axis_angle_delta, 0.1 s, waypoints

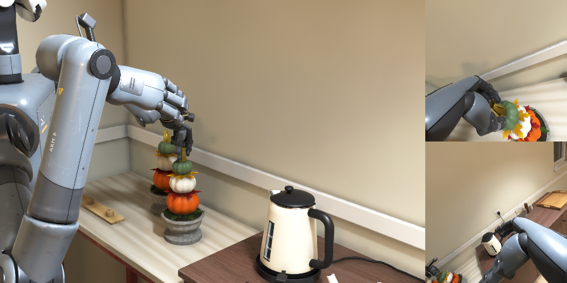R 360 -202 622, 12 84 -53, 97 -20 -10, 96, tips 17 -13 122, 29 106 123, 6 107 125, -18 107 121. L 461 434 302, -1 -1 -100, -45 -89 1, 30, tips 17 -23 123, 26 -70 125, 6 -70 124, -13 -40 66. Base. Camera 355 -1151 833, 12 95 -29, 99 -13 1

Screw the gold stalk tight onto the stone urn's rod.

right position: 0.0 0.0 0.0; rotation: 0.16 -0.19 0.97 0.5; thumb: 0.0 0.0 0.0
left position: 0.0 -0.1 0.0; rotation: 0.02 0.01 1.00 28.5; gripper: 3.1; thumb: 0.0 0.0 0.0; index: 0.0 -0.1 0.0; middle: 0.0 0.0 0.0; ring: 0.0 0.0 0.0
base: 0.0 0.0 0.0
